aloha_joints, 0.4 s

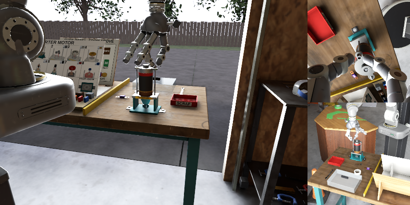R joints 1 14 -13 111 -14 65 156, 523 -97 210, 0 1 -100, -99 16 0, 17, tips 0 -21 176, 30 125 157, 0 19 178, -30 124 157. Torso joints 787. Base. Camera -167 -529 329, 79 50 -34, 54 -84 1
[0.009, 0.242, -0.226, 1.946, -0.237, 1.132, 2.727, 0.11, 0.000, -0.021, 0.176, 0.030, 0.125, 0.157, 0.000, 0.019, 0.178, -0.030, 0.124, 0.157, 0.787, 0.000, 0.000, 0.000]

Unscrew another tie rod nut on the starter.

[0.007, 0.243, -0.226, 1.953, -0.234, 1.121, 2.726, 0.12, 0.000, -0.022, 0.176, 0.030, 0.125, 0.156, 0.000, 0.019, 0.178, -0.030, 0.124, 0.158, 0.787, 0.000, 0.000, 0.000]
